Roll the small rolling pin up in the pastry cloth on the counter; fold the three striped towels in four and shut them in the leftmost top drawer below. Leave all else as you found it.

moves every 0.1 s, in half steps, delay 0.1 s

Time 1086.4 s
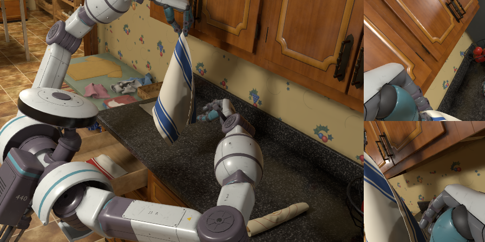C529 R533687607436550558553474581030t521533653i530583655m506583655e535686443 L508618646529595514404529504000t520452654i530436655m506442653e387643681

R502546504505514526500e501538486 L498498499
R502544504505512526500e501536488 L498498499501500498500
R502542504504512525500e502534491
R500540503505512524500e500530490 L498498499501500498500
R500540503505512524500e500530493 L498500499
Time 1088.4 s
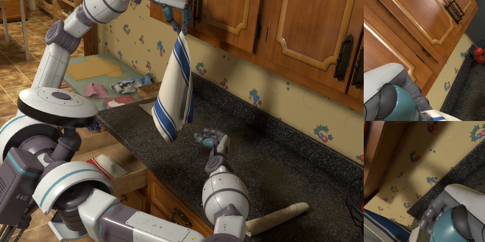C529 R533711610438509578579504562027t521534653i530582654m506581654e535703438 L508617646531594516405531506000t520452654i530436655m506442653e386643681

hold
hold
hold
hold
hold
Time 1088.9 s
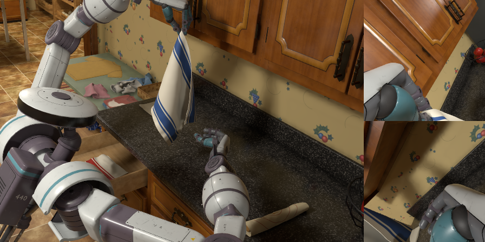C529 R533711610438509578579504562027t521534653i530582654m506581654e535703438 L508617646531594516405531506000t520452654i530436655m506442653e386643681

hold
hold
hold
hold
hold
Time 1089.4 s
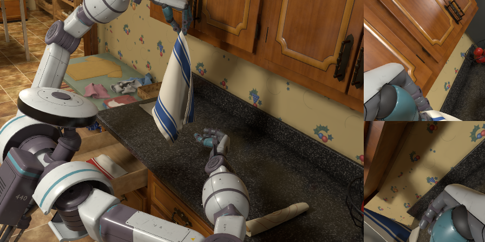C529 R533711610438509578579504562027t521534653i530582654m506581654e535703438 L508617646531594516405531506000t520452654i530436655m506442653e386643681

hold
hold
hold
hold
hold
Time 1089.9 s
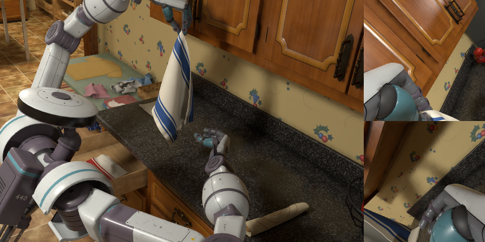C529 R533711610438509578579504562027t521534653i530582654m506581654e535703438 L508617646531594516405531506000t520452654i530436655m506442653e386643681

hold
hold
hold
hold
hold
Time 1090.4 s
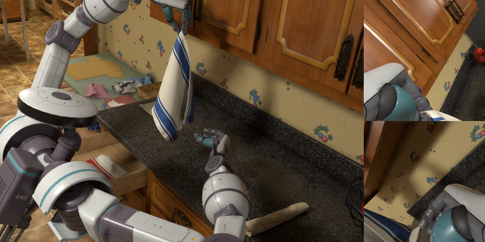C529 R533711610438509578579504562027t521534653i530582654m506581654e535703438 L508617646531594516405531506000t520452654i530436655m506441653e386643681

hold
hold
hold
hold
hold
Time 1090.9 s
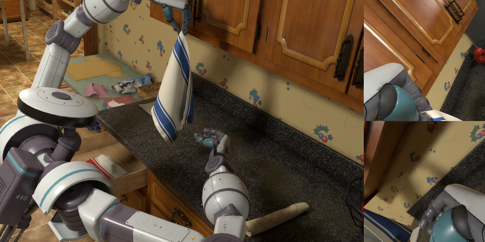C529 R533711610438509578579504562027t521534653i530582654m506581654e535703438 L508617646531594516405531506000t520452654i530436655m506441653e386643681

hold
hold
hold
hold
hold
